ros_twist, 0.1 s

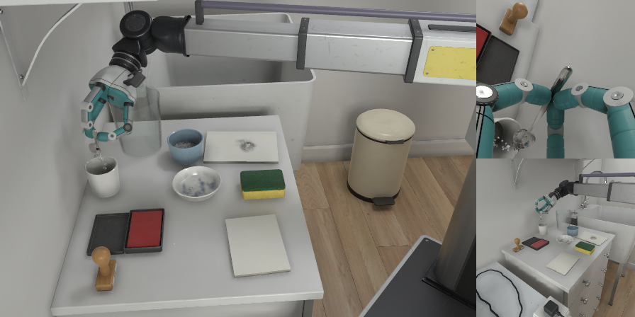R 675 -649 185, 80 28 -53, 51 -77 38, 4, tips 0 -14 132, 5 4 132, -8 5 132. Camera 1058 67 699, -60 -53 -60, -66 75 -1

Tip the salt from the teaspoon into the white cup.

twist: {linear: {x: -0.024, y: -0.038, z: 0.088}, angular: {x: 0.41, y: -0.31, z: -0.11}}
gripper: {position: 0.000}
thumb: {thumb_x: 0.000, thumb_y: 0.000, thumb_z: 0.000}
index: {index_x: 0.000, index_y: 0.000, index_z: 0.000}
middle: {middle_x: 0.000, middle_y: 0.000, middle_z: 0.000}
